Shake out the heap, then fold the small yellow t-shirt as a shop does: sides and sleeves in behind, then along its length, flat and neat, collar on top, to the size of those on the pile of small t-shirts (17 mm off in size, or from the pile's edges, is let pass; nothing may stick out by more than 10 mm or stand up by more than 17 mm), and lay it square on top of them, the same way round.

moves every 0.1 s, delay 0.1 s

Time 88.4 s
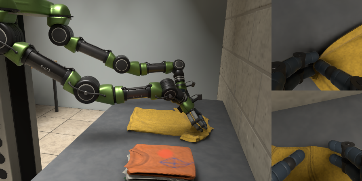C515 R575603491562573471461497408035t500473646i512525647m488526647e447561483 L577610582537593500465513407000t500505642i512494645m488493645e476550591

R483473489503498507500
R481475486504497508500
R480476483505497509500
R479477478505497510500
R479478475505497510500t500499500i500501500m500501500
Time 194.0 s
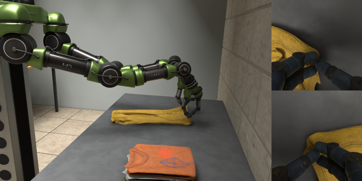C515 R567603522494600507401493513000t500496645i512505647m488505646e468548502 L566600557497600494599503515000t500506643i512493645m488494645e466557575

Re503510500 L498499500e504509500
Le504506500
hold
hold
hold
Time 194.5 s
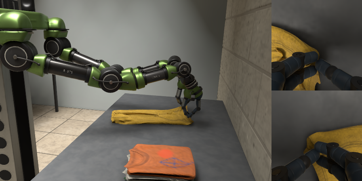C515 R567603523494600507401493513000t500496645i512505647m488505646e469554502 L566600557497600494599503515000t500506643i512493645m488494645e467562574

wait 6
Rt500501499
Rt500499500i500500499m500500499
R498500499t500497500i500502500m500502500
R499500499500501500500t500490500i500509500m500508500
Rt500494500i500504500m500504500
R499500499t500490500i500509500m500509500
R499500499500501500500t500496500i500504500m500505500
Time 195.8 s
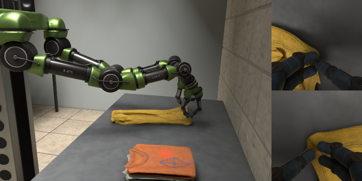C515 R567603522494600507401493514004t500489645i512510646m488510646e469554502 L566600557497600494599503515000t500506643i512493645m488494645e467562574

R499501499t500492500i500508500m500508500
Rt500496500i500505500m500505500
R498502500500501500500t500493500i500507500m500507500
R498503500
R498503500t500494500i500507500m500506500
